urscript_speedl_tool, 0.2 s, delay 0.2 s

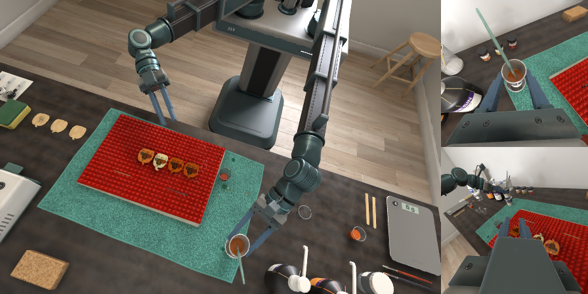R -82 554 372, 41 32 -85, -89 34 -30, 20. L 130 626 51, -52 63 -58, -75 0 67, 46. Camera 738, 11 88 46, 99 -13 0

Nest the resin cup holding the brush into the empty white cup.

speedl(in_tool([0.000, 0.000, 0.000, 0.00, 0.00, 0.00]), a=5) # right
rq_move(190) # right
speedl(in_tool([0.000, 0.000, 0.000, 0.00, 0.00, 0.00]), a=5) # left
rq_move(114) # left
